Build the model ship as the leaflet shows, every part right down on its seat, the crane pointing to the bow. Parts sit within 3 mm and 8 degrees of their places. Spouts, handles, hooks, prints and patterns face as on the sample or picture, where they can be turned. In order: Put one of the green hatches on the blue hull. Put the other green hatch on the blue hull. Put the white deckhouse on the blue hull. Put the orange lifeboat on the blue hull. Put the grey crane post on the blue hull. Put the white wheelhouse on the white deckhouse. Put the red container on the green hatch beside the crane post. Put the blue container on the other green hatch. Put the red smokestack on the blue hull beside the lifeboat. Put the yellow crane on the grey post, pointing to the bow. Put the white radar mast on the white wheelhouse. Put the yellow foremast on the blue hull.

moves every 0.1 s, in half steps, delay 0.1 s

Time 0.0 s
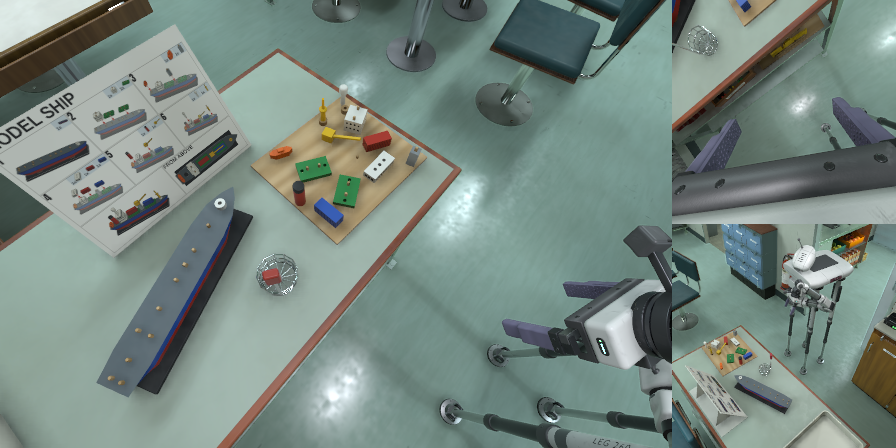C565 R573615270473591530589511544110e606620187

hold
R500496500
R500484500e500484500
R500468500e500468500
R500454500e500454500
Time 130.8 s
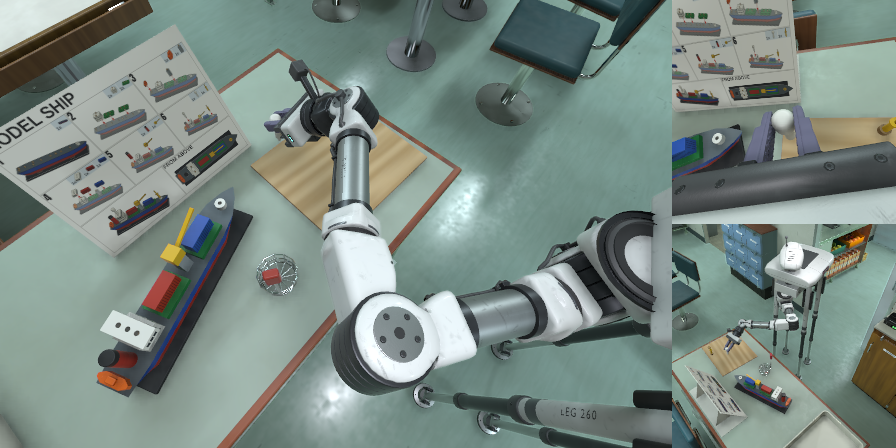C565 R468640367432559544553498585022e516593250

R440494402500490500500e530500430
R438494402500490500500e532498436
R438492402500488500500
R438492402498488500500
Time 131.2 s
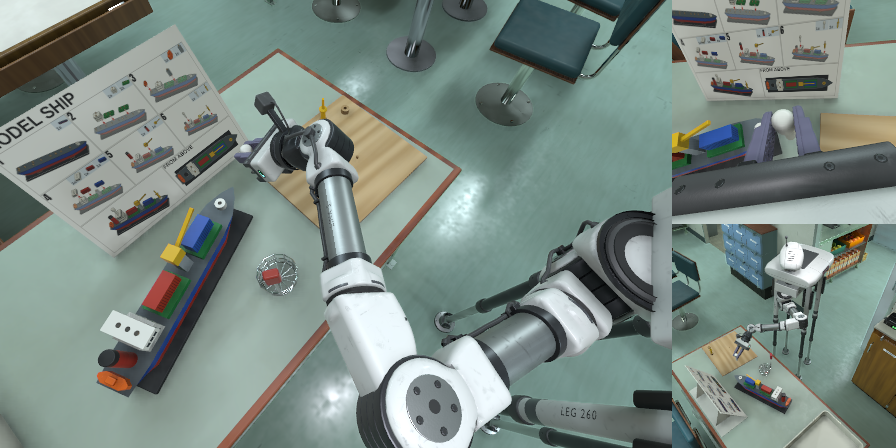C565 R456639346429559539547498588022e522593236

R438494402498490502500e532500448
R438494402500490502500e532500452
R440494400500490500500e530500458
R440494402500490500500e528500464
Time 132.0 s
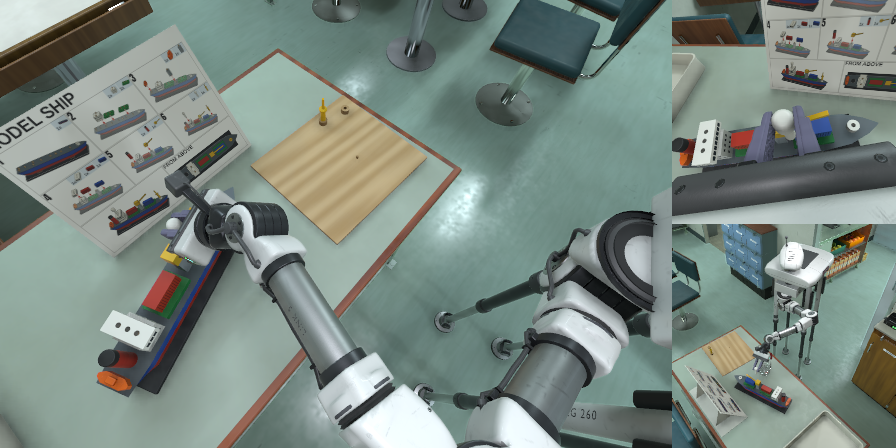C565 R430635305424559527532498595022e534594221

R440496402500490502500
R440496402500490500500
R440500402500490500500
R442506406500490500500
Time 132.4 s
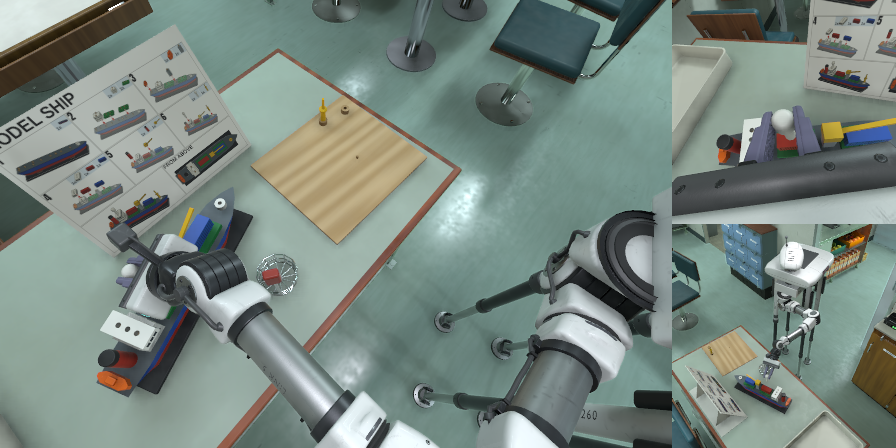C565 R418635287422558523527498596022e535595218

R456524428498492500500
R472540454498494500500
R488540480
R496528496
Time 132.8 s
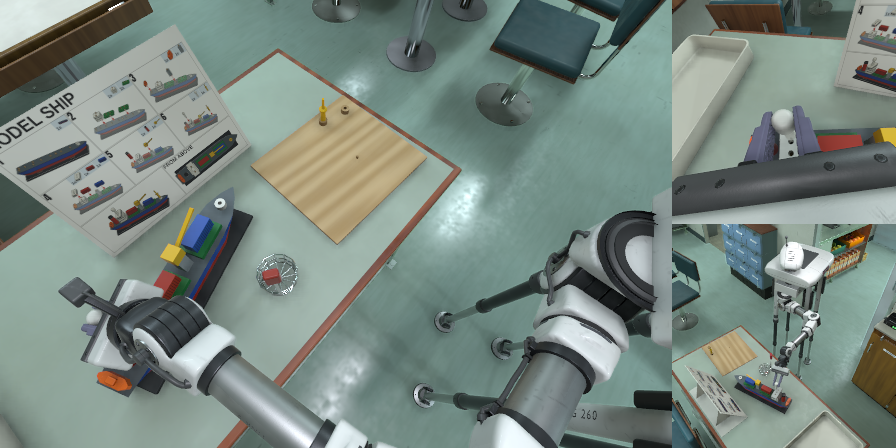C565 R408640270421558518521499598022e534601218

R500514500
hold
hold
R502500502
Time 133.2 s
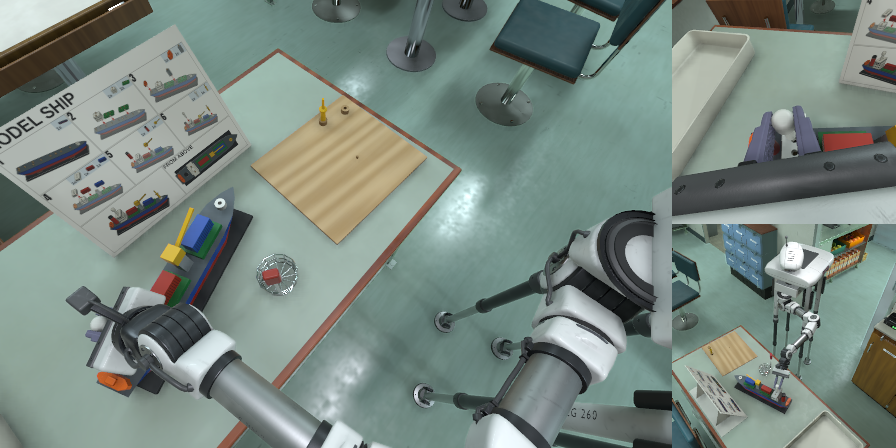C565 R408643270421558517521499598022e534602218

hold
hold
R500504500
R500508500
R502512502
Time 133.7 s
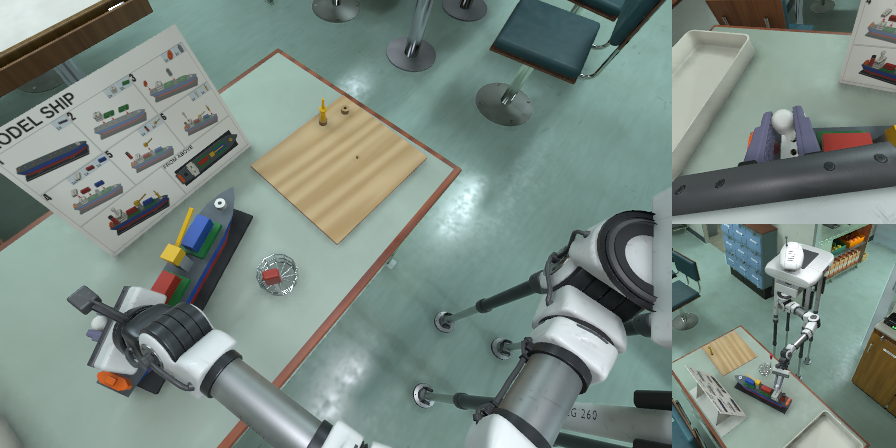C565 R408643271421558517521499598022e534602217

R502512502
R500510500
R500510500
R500510500
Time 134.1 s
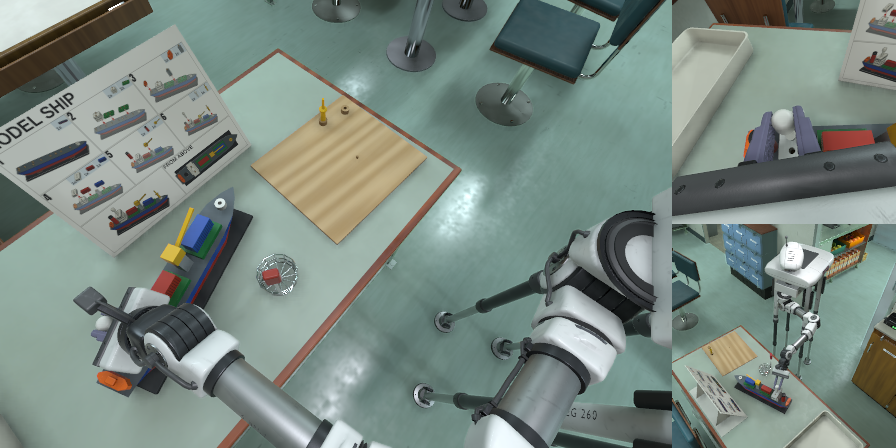C565 R408646271421558517521499598022e534604217

R500510500
R500510500
R500512500
R500512500
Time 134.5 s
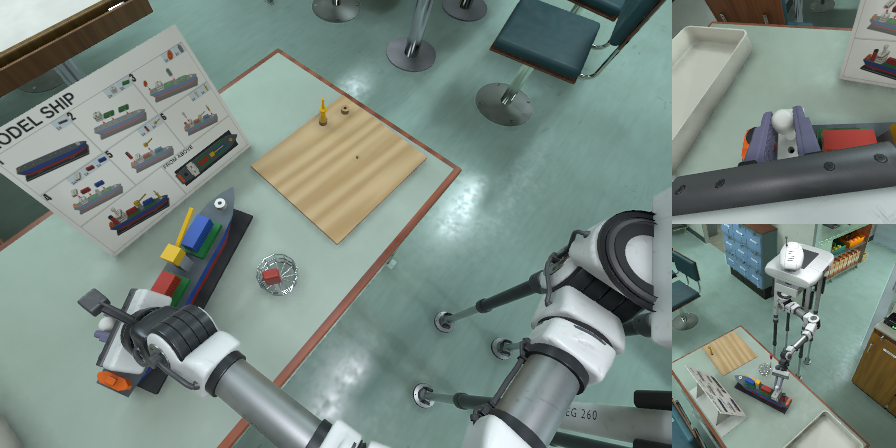C565 R409647271421558518521499598022e534605217

R500514500
R498514500
R498514500
R498516500
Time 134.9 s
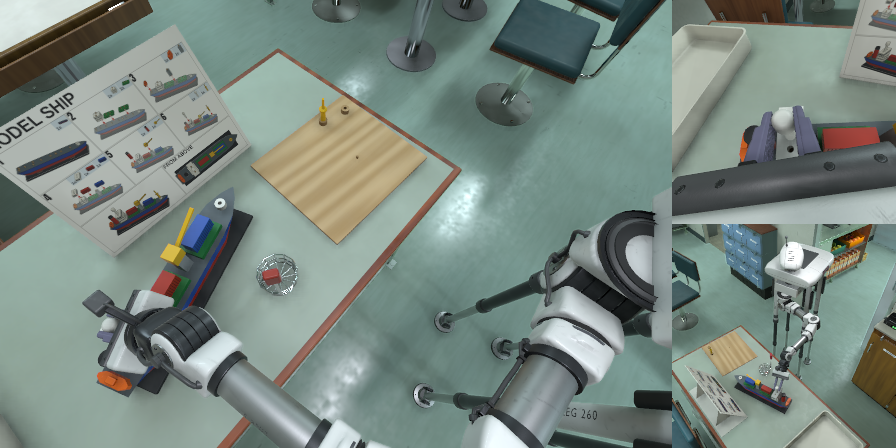C565 R408649271420558518521499598022e533606217

R498520500
hold
Re496500504
hold
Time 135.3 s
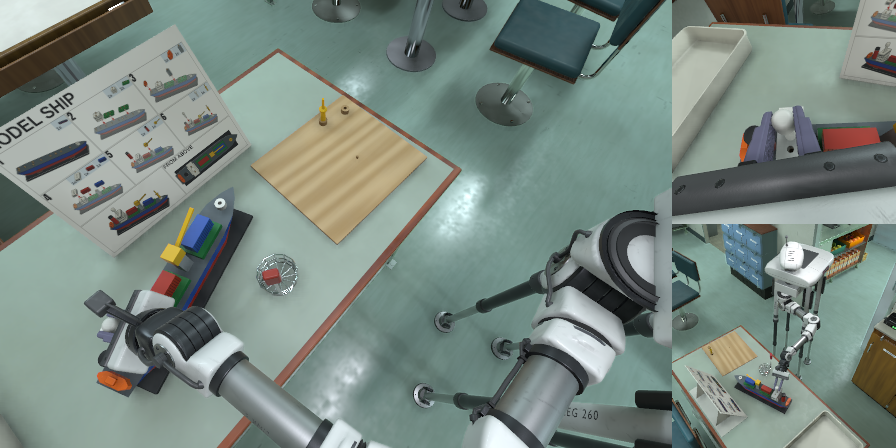C565 R409649271420557518521499598022e533607217

hold
R498512500500500496516
R500504500
R502502500500500498500
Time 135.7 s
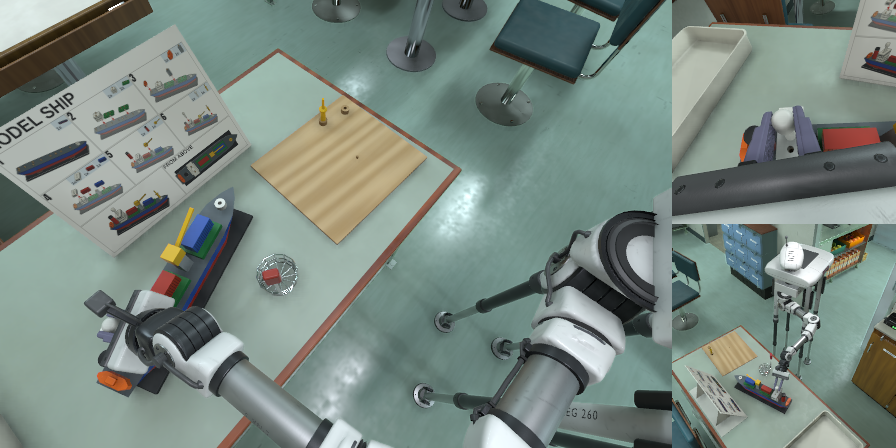C565 R408649271420558518521499598022e533605217

hold
R500496500
hold
hold
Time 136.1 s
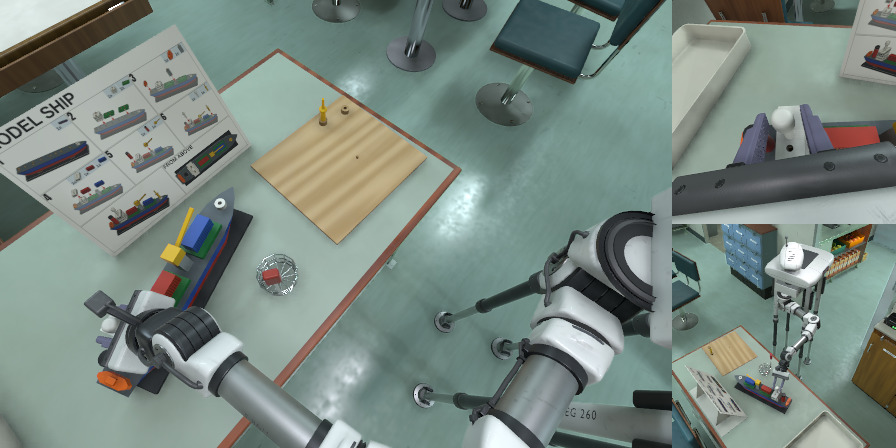C565 R409649271421558518521498598038e534605217

hold
R508486498
R518470498
R536448502500502500500
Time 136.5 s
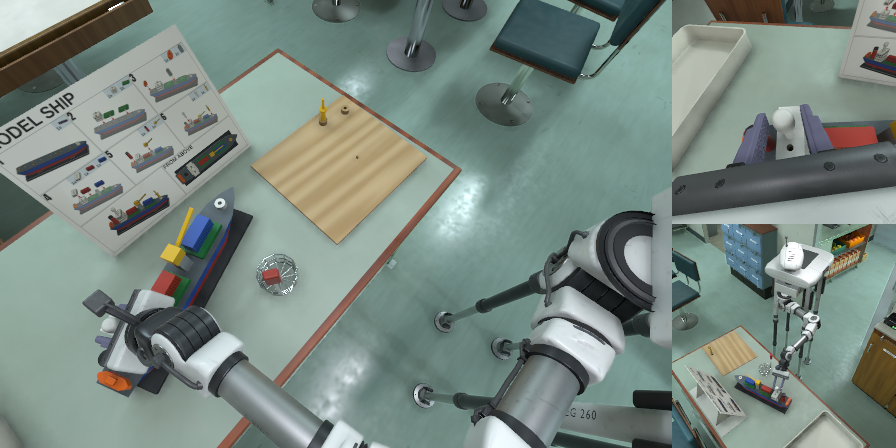C565 R410646271421558518521498598038e535603216

R552436514
R564438536500506498500
R570452560500510498500e530456490
R570472578500514498500e518464498
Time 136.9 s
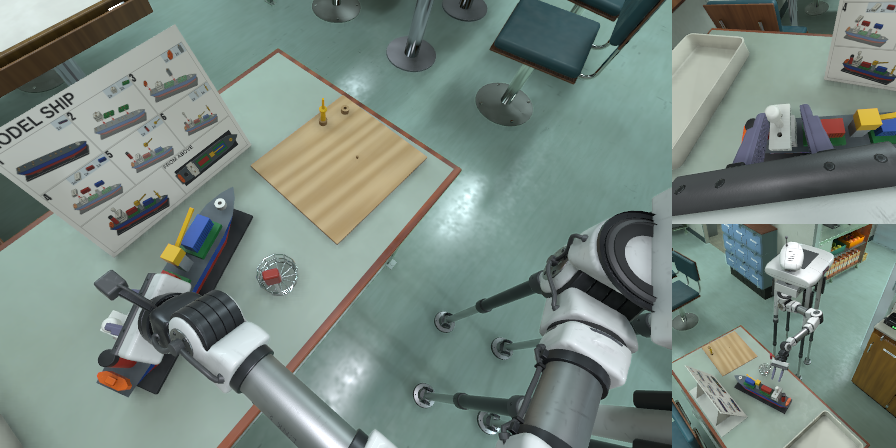C565 R423634278422559521525499597038e542595213

R568488588500514498490
R562504594500514498500
R558514598500514498500
R556520600500514498500e480498518
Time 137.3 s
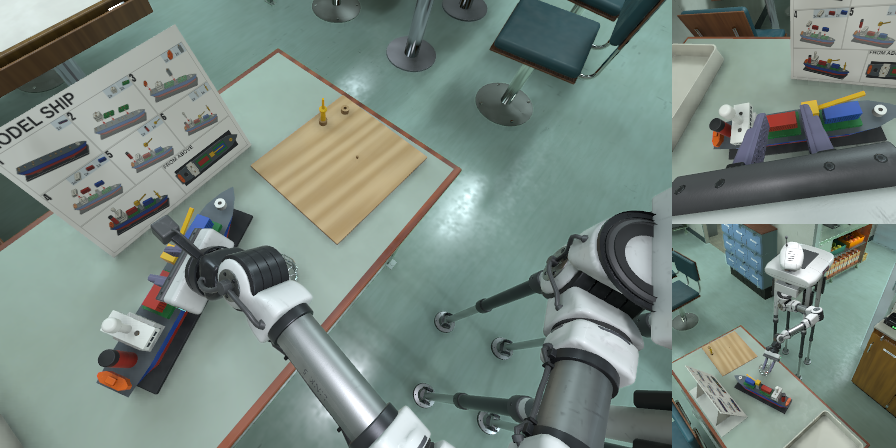C565 R437634297425560529535499594028e542592214

R554520600500516498500e476500522
R554520600500516498500e472504524
R554520598500514498500e468508528
R556522598500514498500e464508534
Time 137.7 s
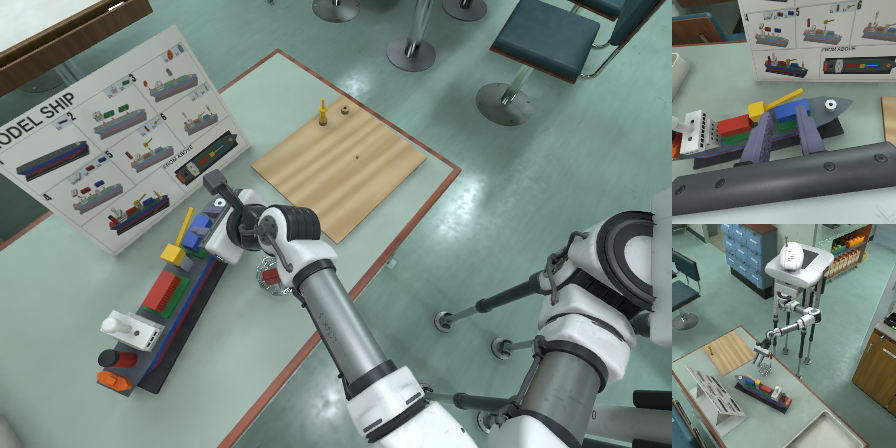C565 R448638318429561536544498590028e536592219

R556522598500516498500e462508540
R556520598500516500500e462504544
R554520598500514500500
R556518600500514498500
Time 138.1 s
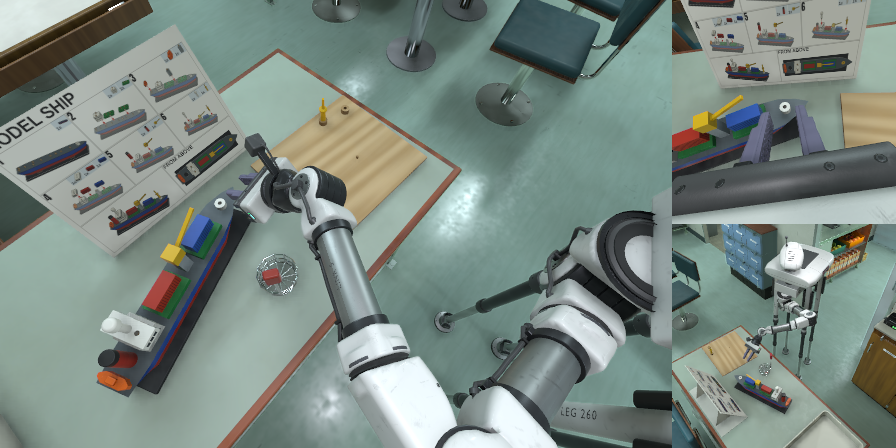C565 R460642338434561544554498584028e527594228

R556520598498514498500
R556520598498516498500e460508564
R556520598500516498500e462508570
R554518598500514498500e464510572
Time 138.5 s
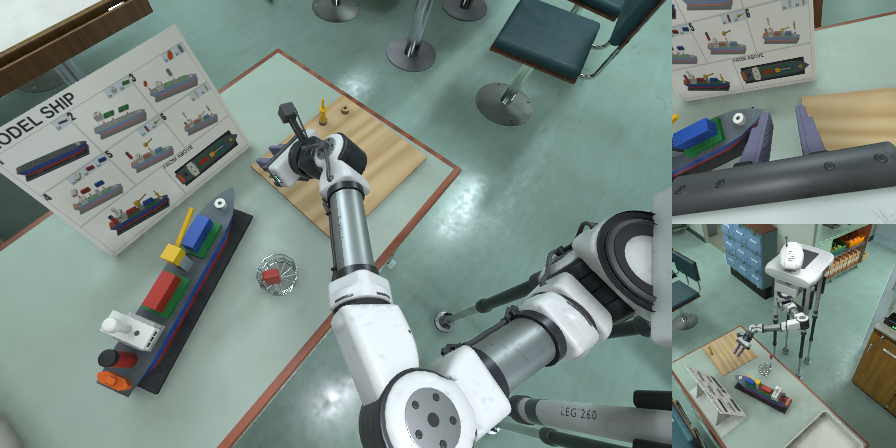C565 R472647359440562550563498578028e519596242

R556520598500514500500e466512576
R556520598500514500500
R556520596498514498500
R554520596498514498500e476516584
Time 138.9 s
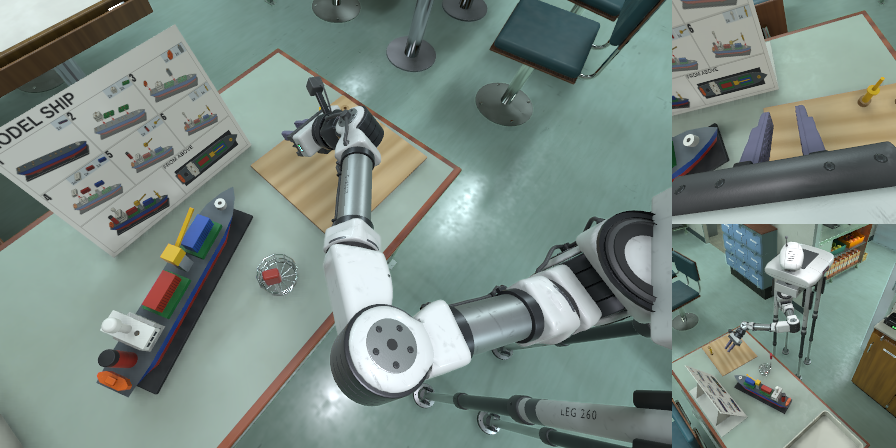C565 R484651380446563555570498571028e512599259

R554520596500516500500e482514584
R554522598500516500500e486516586
R552526596498514498500e490520588
R546530592498512498500e494522584
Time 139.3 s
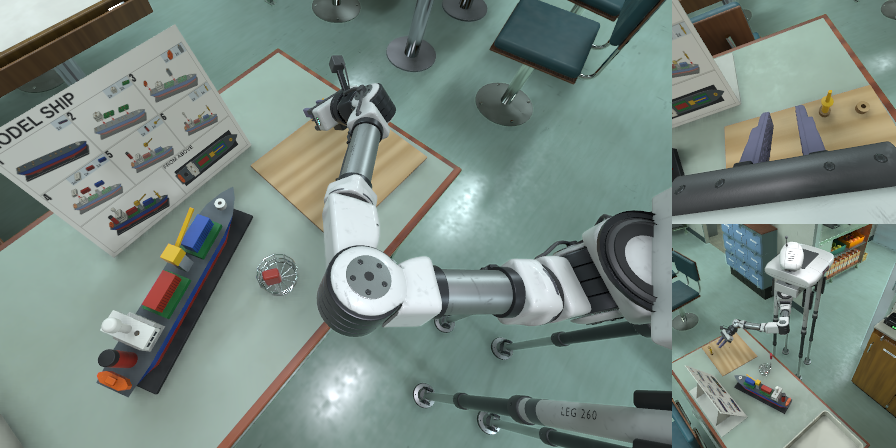C565 R495656400452564560577498563028e508603277

R538532582500512500500e498526576
R524530560e500522554
R510526536500504500500
R502516516
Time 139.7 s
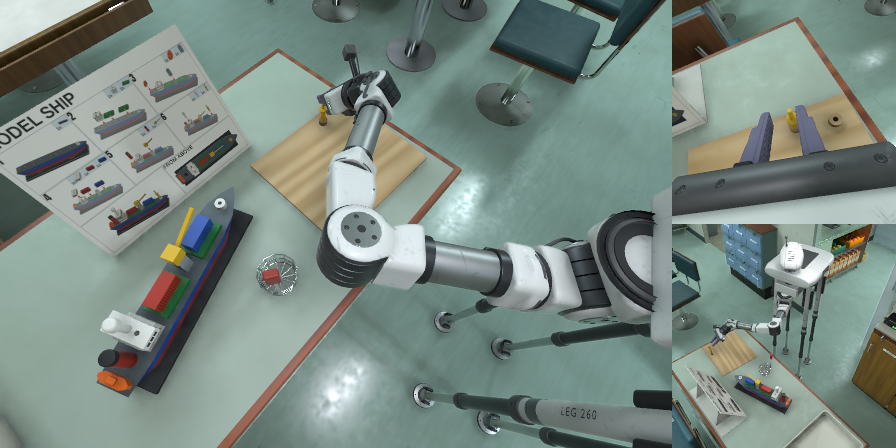C565 R500662413456565562581498559028e508607290

hold
hold
hold
hold
R494518508
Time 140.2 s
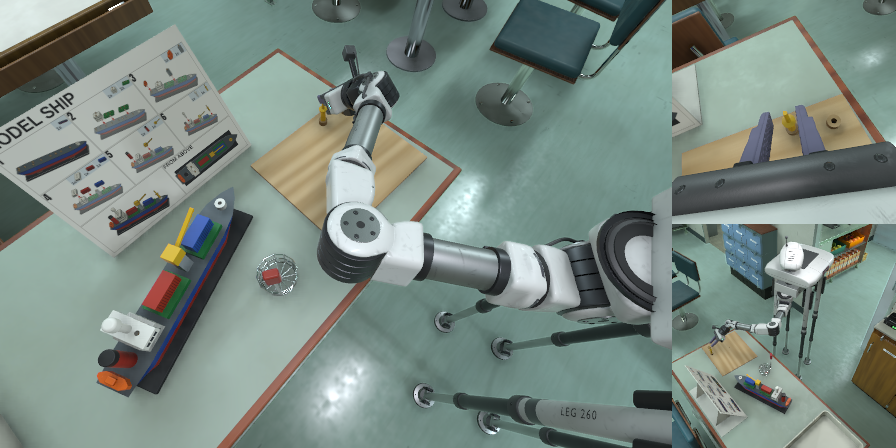C565 R500663414456565562581498559028e508608291

R488538516
R486550520
R486546518
R490532512
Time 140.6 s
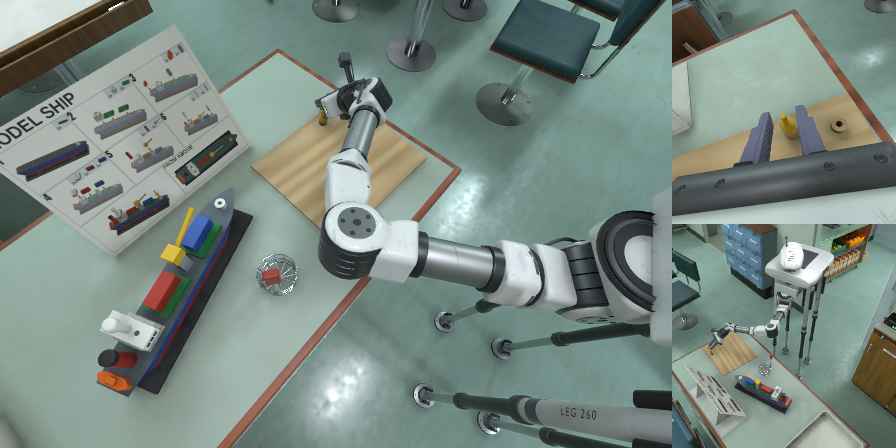C565 R498670417456565562581498559028e508613293

R494514506500502502472
R498506504
R500504500500500500500
hold
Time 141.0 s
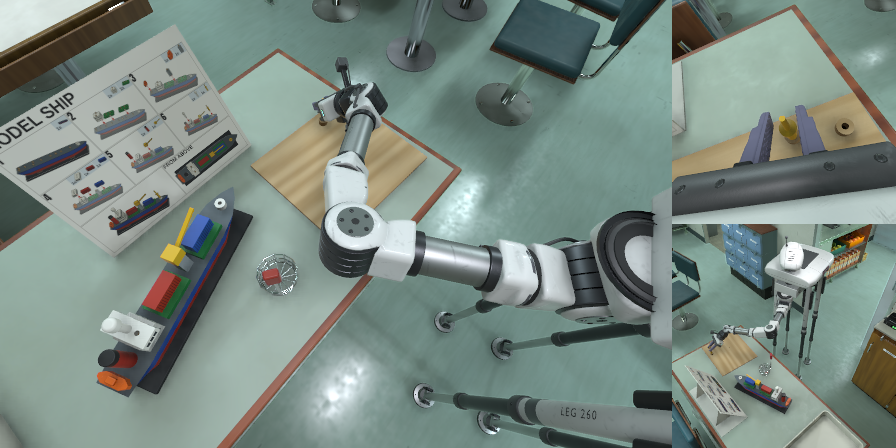C565 R497674419456564563581499558028e508616295

hold
hold
hold
hold
hold
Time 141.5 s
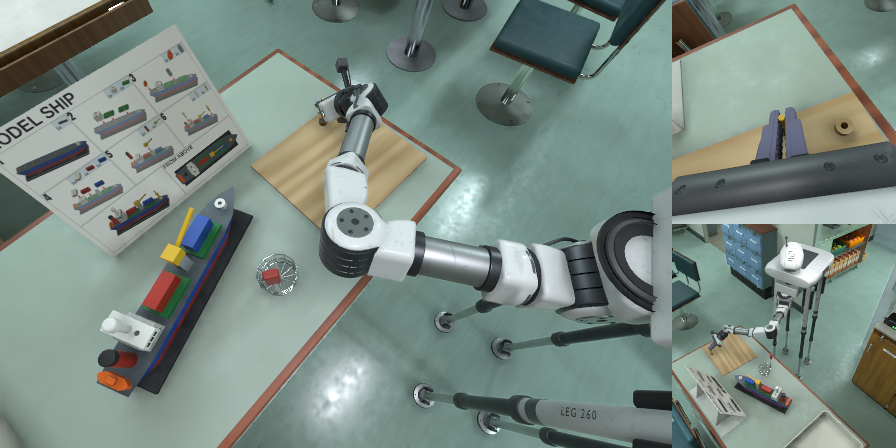C565 R497674419457565563581498558005e508616295

R500488500e500488498
R500478500e502476502
R498470498e502474500
R494468492500498500500
R478462472500494500500
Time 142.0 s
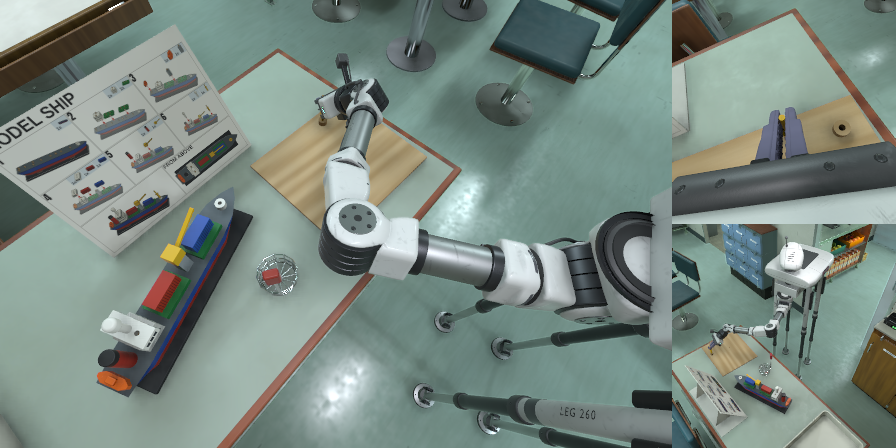C565 R496669418456565563581498558005e508612294

R460464450500490500500
R444468430500486500500
R436472420500482500500e498476432
R432476414500480500500e502474434
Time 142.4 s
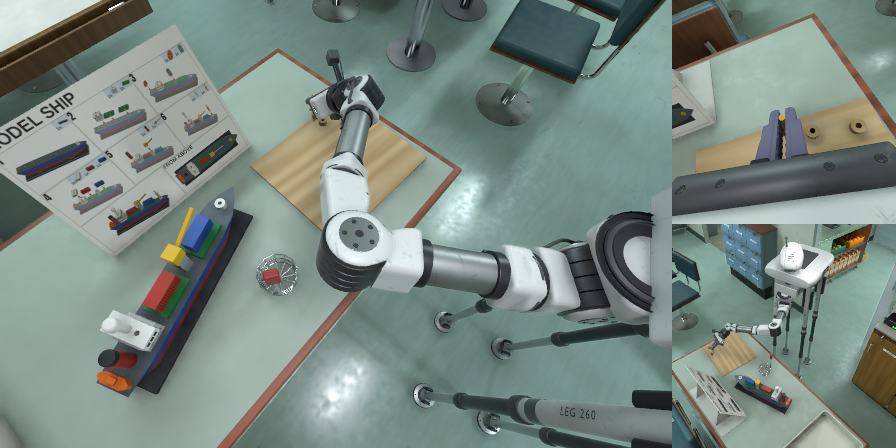C565 R489663409452565560577498563005e508608286

R432480414500480500500e504478432
R432482412500482500500
R432482414500482500500
R432482414500480500500
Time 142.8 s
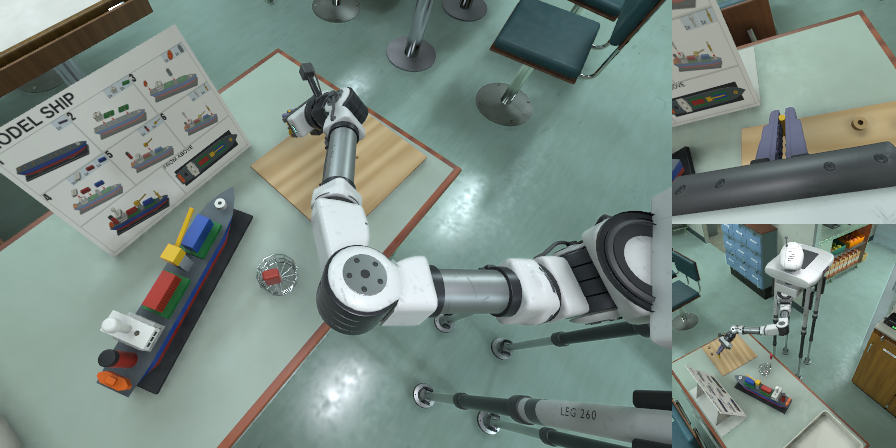C565 R475658391445564553568498574005e509604271

R430482414500480500500e512484444
R430484412500480500500e514482446
R430484410500480500500e516484448
R432484412500480500500
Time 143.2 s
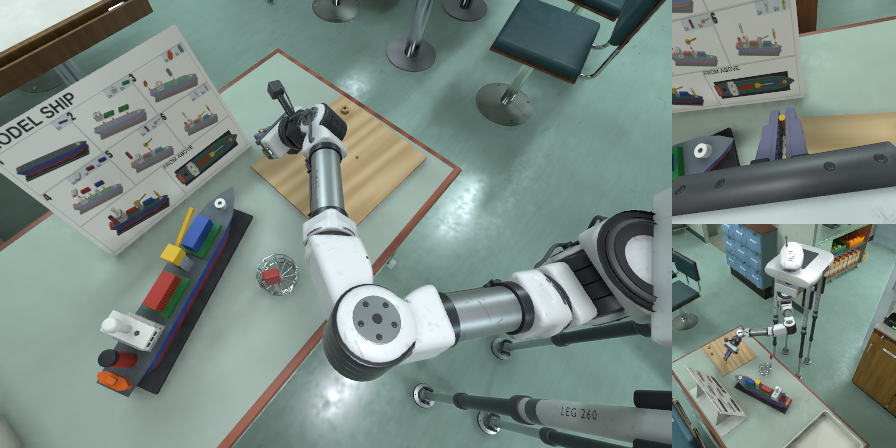C565 R459654370437564543555498583005e512600256

R432482412500482500500
R432484412500482500500
R434486414500482502500e516488464
R444494428498484502500e512492474
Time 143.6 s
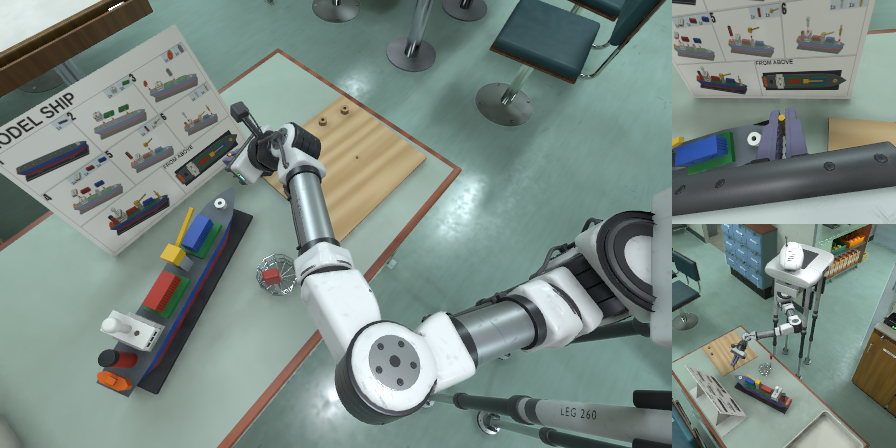C565 R444651352432564535543498590005e515599247

R458502446498486500500e506502484
R478514472e502510490
R492518490e500510494
Re500504498
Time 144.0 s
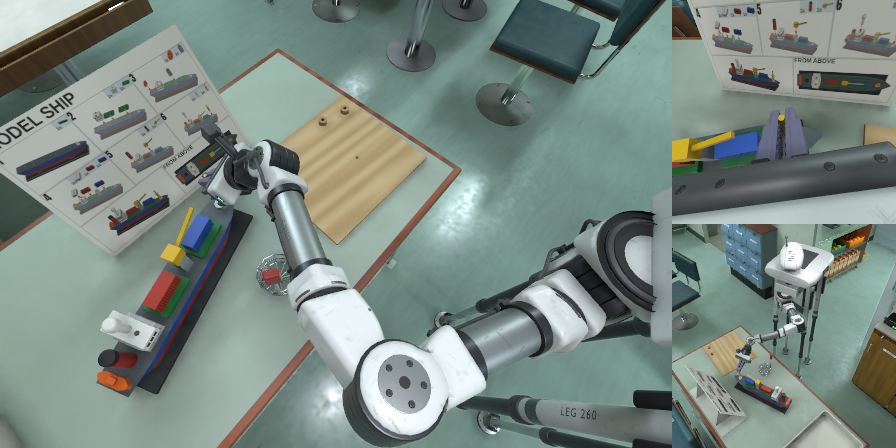C565 R437652342429565529536498593005e516600245

hold
R500500502
hold
R500502500
R502506500
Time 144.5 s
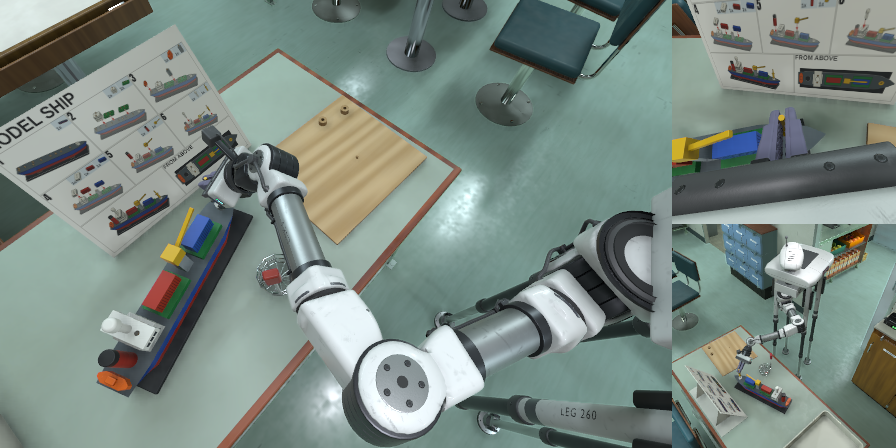C565 R437653342429565529536499593005e516600245

R502508500
R500510500
R500510500
R500510500
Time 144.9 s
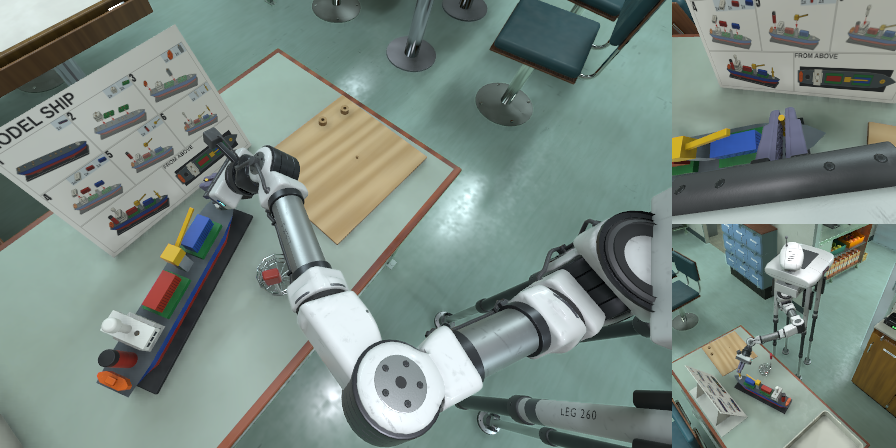C565 R437655342429565529536499593005e516602245

R502510500
R500512500
R500512500
R500510500
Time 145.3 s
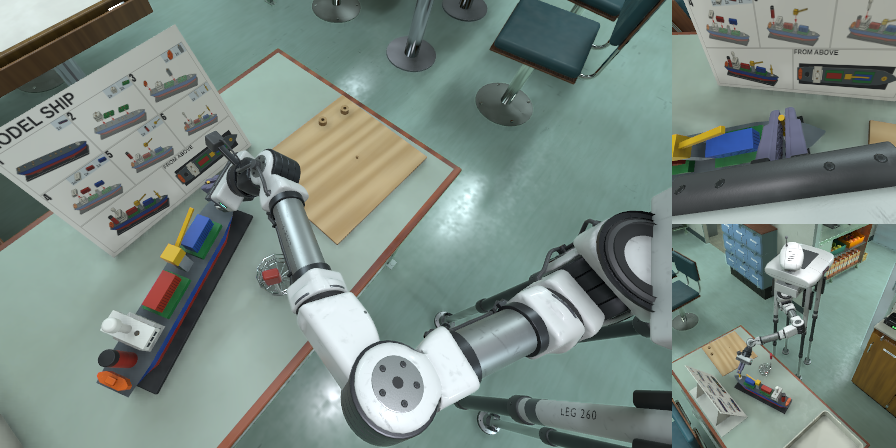C565 R437657342429564529536499593005e516603245

R500512500
R500514500
R500516500
R498516500
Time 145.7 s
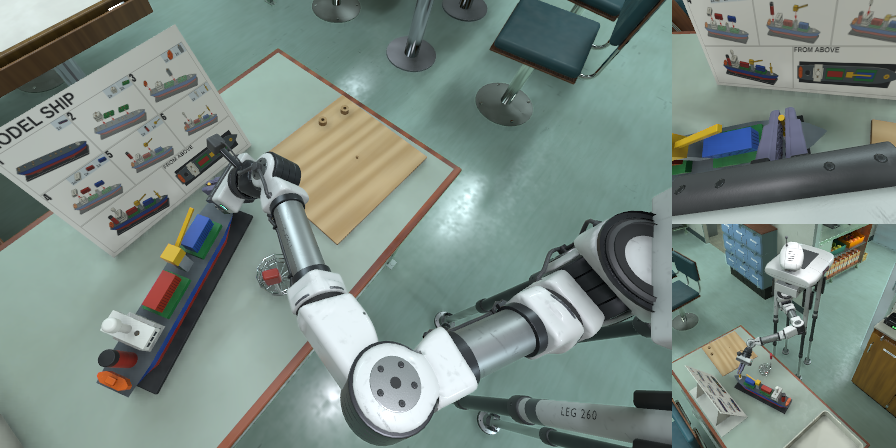C565 R437658342429564529536499593005e515604245

R498516500
R498516502
R498520502
hold
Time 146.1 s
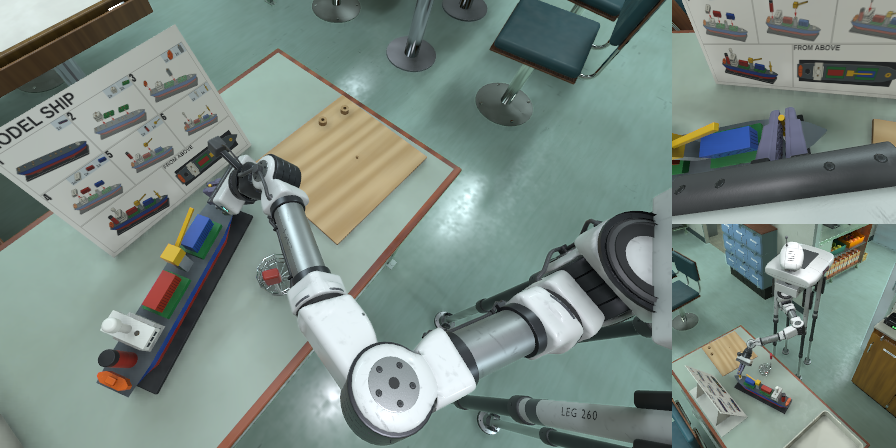C565 R437659342429564529536499593005e515605245

hold
R498510500500500498516
R500504500
R500502500
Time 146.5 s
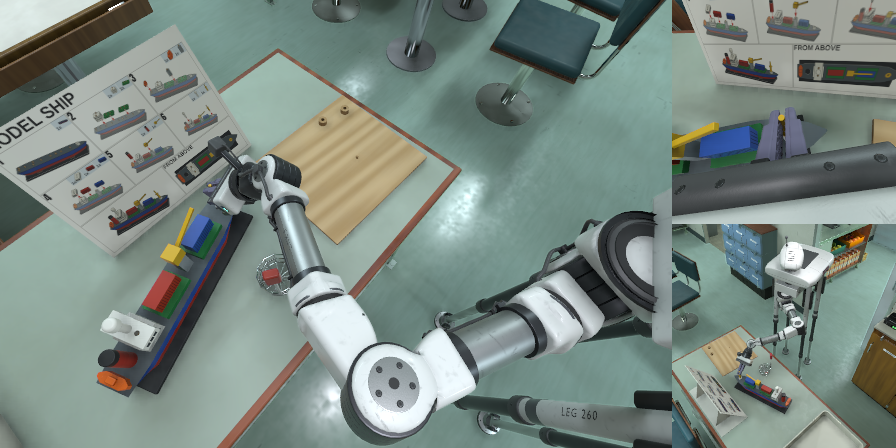C565 R437659342429564529536499593005e515605244

hold
hold
hold
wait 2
R506488498
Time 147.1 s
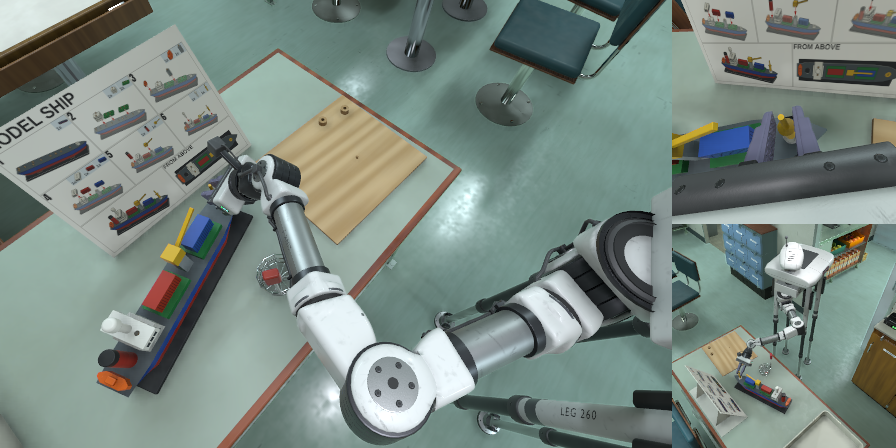C565 R437659342429564529536498593021e515605245

R514474496500500500538
R526454490e514466484
R538440486e522452476
R550430480e530446468
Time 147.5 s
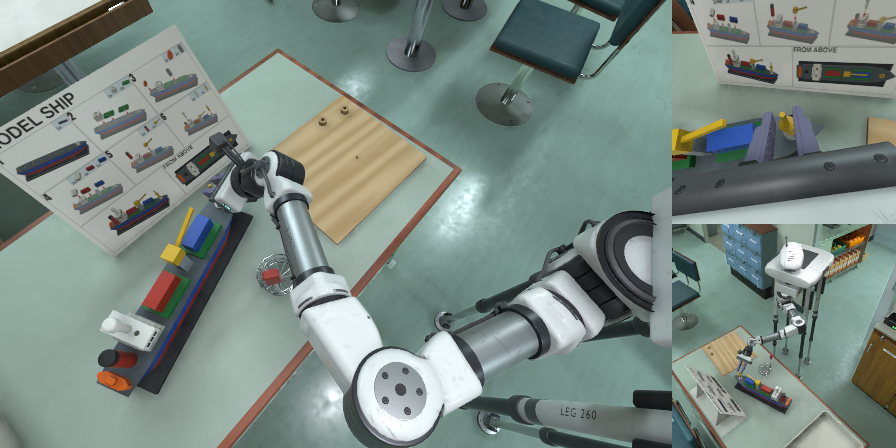C565 R441653341429564529536498593022e518598241

R562434476e536450462
R568446474e534468458
R568462474e526500456
R552476478e520510462
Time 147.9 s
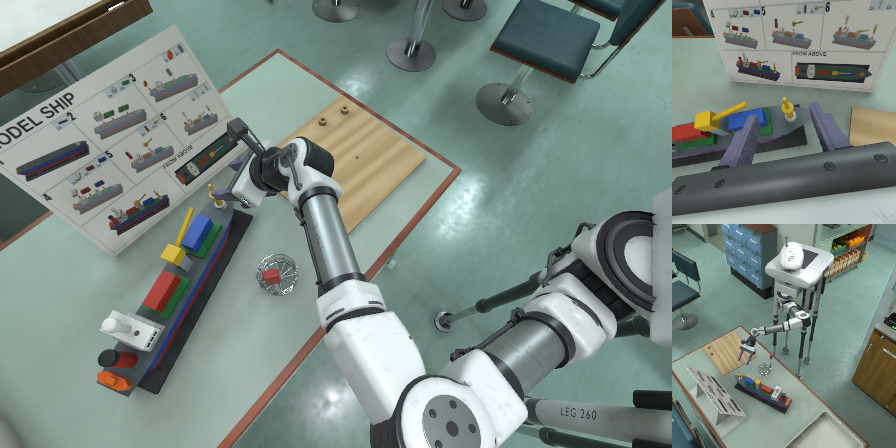C565 R454640335429564529536499593059e525592233

R534486486
R516494494
hold
hold
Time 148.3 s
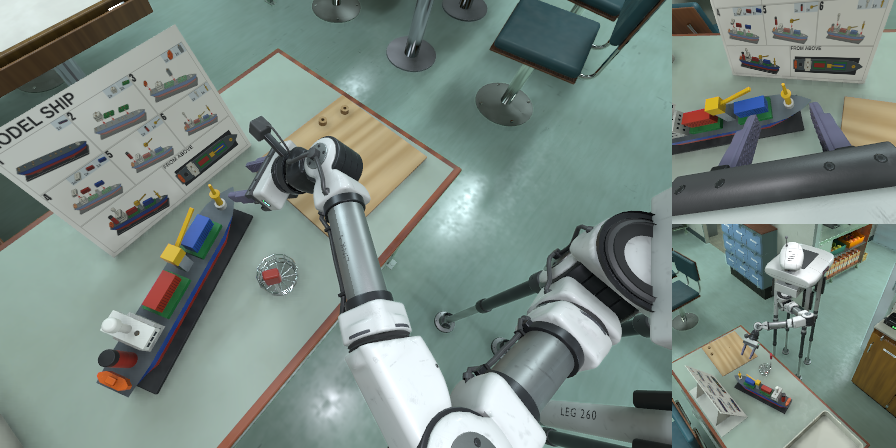C565 R461637333429564529536499593059e527592230

hold
R500500500
hold
hold
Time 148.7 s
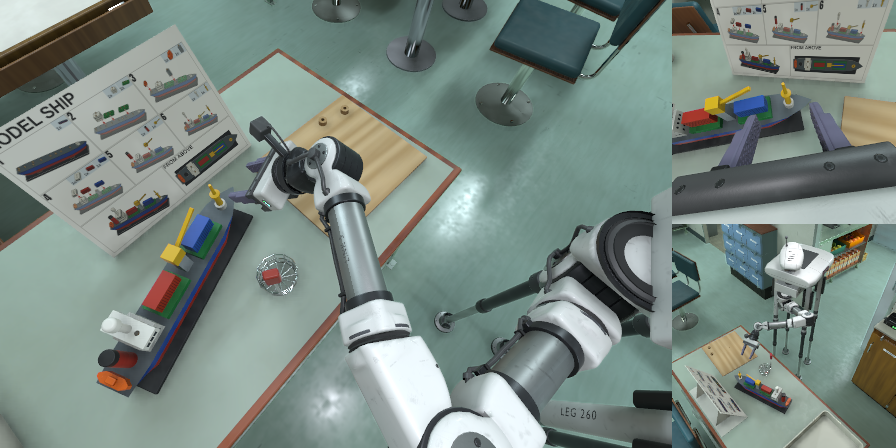C565 R461637333429564529536499593059e527592230

hold
hold
hold
hold
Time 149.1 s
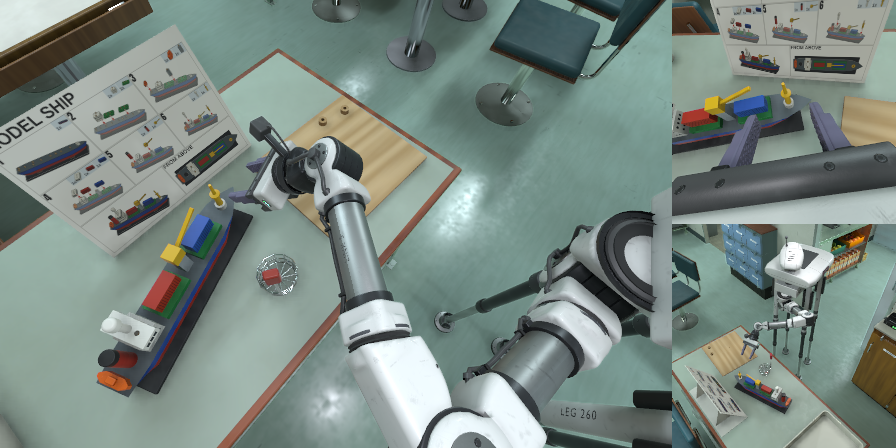C565 R461637333429564529536499593059e527592230

done
